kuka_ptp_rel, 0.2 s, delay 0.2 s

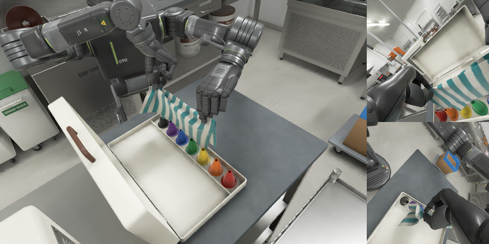R joints 125 15 -86 83 114 -83 -34, 468 16 1090, 27 -30 -91, -15 93 -35, 0, tips 14 39 123, 17 54 124, 6 45 62, -10 43 56, -22 42 51. L joints 97 28 -57 67 95 -66 -26, 655 85 1092, 25 -24 -94, -44 83 -34, 0, tips 16 -39 123, 17 -54 125, 6 -45 62, -10 -43 56, -22 -42 50. Torso joints 209. Base. Camera 1027 -93 1508, -67 21 -72, 37 92 -8

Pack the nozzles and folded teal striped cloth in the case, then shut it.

R: PTP_REL {A1 0.36, A2 4.36, A3 -1.54, A4 2.93, A5 -3.53, A6 -0.70, A7 -1.01}
R: GRIP(0.3)
L: PTP_REL {A1 -0.03, A2 -4.55, A3 -1.98, A4 -3.00, A5 -1.35, A6 5.72, A7 0.69}
